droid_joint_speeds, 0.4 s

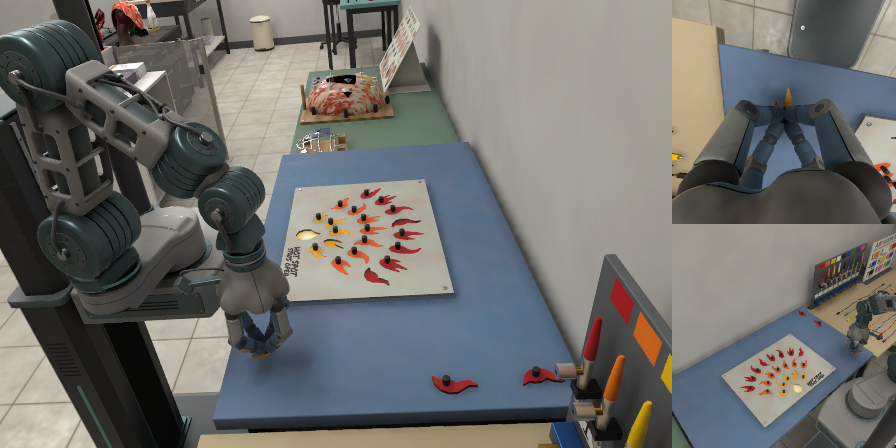R joints 104 -87 1 134 0 44 -71, 278 -237 55, 0 0 -100, 57 82 0, 6, tips 0 -12 157, 14 0 156, 0 12 157, -11 0 157. Torso joints 582. Base. Camera 459 -831 642, -7 84 -53, 100 2 -9

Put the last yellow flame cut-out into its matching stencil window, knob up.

[-0.54, -0.48, -0.14, 0.13, -0.02, 0.00, -0.84, 1.00, 0.000, 0.000, 0.000, 0.000, 0.000, 0.000, 0.000, 0.000, 0.000, 0.000, 0.000, 0.000, 0.000, 0.000, 0.000, 0.000]
